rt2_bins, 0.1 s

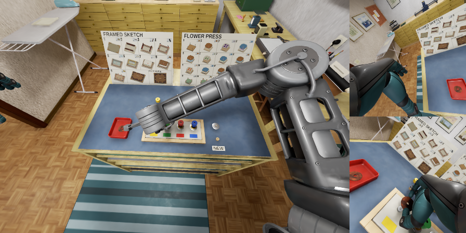R 520 -49 938, 0 0 -100, 97 -26 0, 19, tips 17 22 107, 17 69 108, 6 44 66, -10 41 59. L 560 272 1213, 0 0 -100, -100 0 0, 96, tips 15 12 123, 21 -106 124, 4 -106 125, -13 -107 122. Base. Head -24 58. Camera 223 -28 1431, 49 -22 -85, -41 -91 0

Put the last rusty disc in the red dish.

0 130 132 130 129 128 134 243 128 128 128 128 128 128 128 129 128 128 128 128 128 128 128 128 128 128 0 128 128 128 128 128 128 128 128 128 128 128 128 128 128 128 128 128
